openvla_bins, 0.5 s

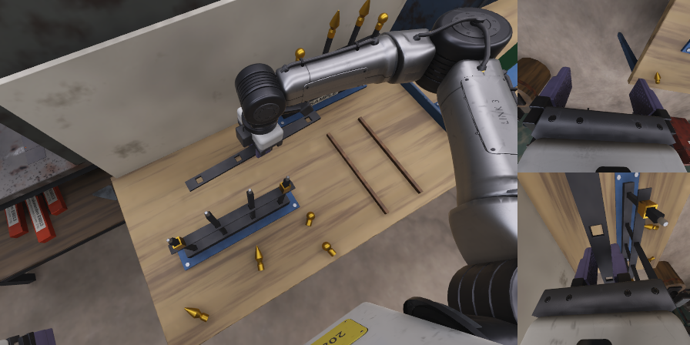R 2 -64 563, 0 38 93, 53 78 -32, 25. L -471 362 478, 0 37 93, 87 -46 18, 94. Base. Head -30 69. Camera 815, 0 -37 -93

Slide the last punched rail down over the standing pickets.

93 182 68 129 132 136 0 128 128 128 128 128 128 255 128 128 128 128 128
